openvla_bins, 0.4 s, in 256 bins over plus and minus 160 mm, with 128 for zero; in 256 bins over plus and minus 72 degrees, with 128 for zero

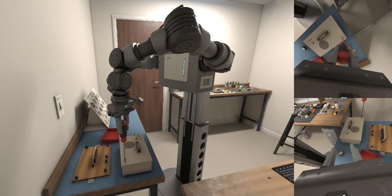R -159 73 923, 51 70 -51, -80 17 -58, 44. L -103 133 565, 1 97 26, -58 22 -78, 29. Base. Camera 518, 0 -96 -27

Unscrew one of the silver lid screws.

128 128 128 128 128 128 103 127 128 128 128 215 153 0 128 128 128
